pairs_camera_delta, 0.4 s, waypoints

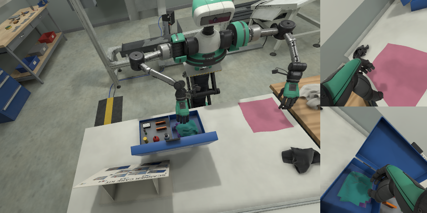R 157 76 922, 13 61 78, 5 78 -62, 20, tips 15 29 124, 21 64 125, 4 64 125, -13 65 122, -28 67 109. L 768 -28 939, 14 61 78, 29 -78 56, 72, tips 15 -3 125, 21 -90 126, 4 -90 125, -12 -91 122, -27 -89 109. Base. Camera 1781, -14 -61 -78

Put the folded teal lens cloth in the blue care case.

R: position x=-2 y=+0 z=+0 rotation rx=-0.5 ry=-2.0 rz=-2.6 grip=+1 thumb thumb_x=+0 thumb_y=+0 thumb_z=+0 index index_x=+0 index_y=+0 index_z=+0 middle middle_x=+0 middle_y=+0 middle_z=+1 ring ring_x=+0 ring_y=+0 ring_z=+0 little little_x=+0 little_y=+0 little_z=+0 | L: position x=+0 y=+0 z=+0 grip=+1 thumb thumb_x=+0 thumb_y=+0 thumb_z=+0 index index_x=+0 index_y=+0 index_z=+0 middle middle_x=+0 middle_y=+0 middle_z=+0 ring ring_x=+0 ring_y=+0 ring_z=+0 little little_x=-1 little_y=-4 little_z=-1 | base forward=+0 left=+0 turn_left=+0.0
